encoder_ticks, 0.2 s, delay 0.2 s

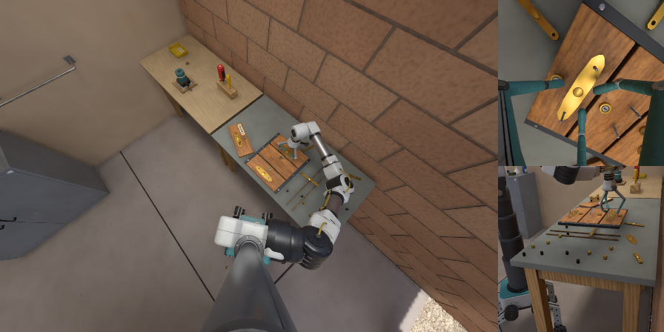R joints 56 31 -59 71 -122 89 65, 611 -162 31, 4 -1 -100, -83 55 -4, 55, tips 0 -41 184, 25 16 168, -25 17 168. Torso joints 465. Base. Camera 35 5 1124, 35 8 -93, 21 -98 0
2687,2404,1379,2861,655,3064,2790,55,0,-41,184,25,16,168,-25,17,168,465,0,0,2048

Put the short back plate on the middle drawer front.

2686,2541,1399,2902,720,3060,2601,53,0,-33,174,28,17,174,-28,17,174,465,0,0,2048
